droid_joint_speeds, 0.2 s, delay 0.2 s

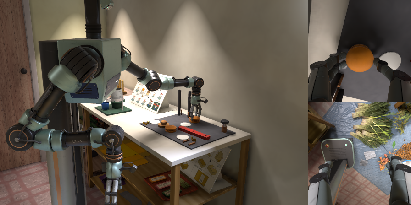R joints -45 6 140 1 -95 93, 185 -261 825, 0 -6 -100, 1 -100 6, 126, tips 0 -75 146, 12 74 147, -12 74 147. L joints 39 38 43 29 -89 33, 526 595 866, -1 0 -100, -49 -87 0, 62, tips 0 41 145, 12 -38 147, -12 -38 147. Torso joints 759. Base. Camera 403 -1095 1426, -9 96 -27, 100 9 1

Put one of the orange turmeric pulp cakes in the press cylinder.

[0.00, 0.00, 0.00, 0.00, 0.00, 0.00, 0.00, 0.000, 0.000, 0.000, 0.000, 0.000, 0.000, 0.000, 0.000, 0.000, -0.03, 0.27, 0.51, 0.24, -0.49, 0.08, 0.62, 0.000, 0.000, 0.000, 0.000, 0.000, 0.000, 0.000, 0.000, 0.000, 0.000, 0.000, 0.000, 0.00]
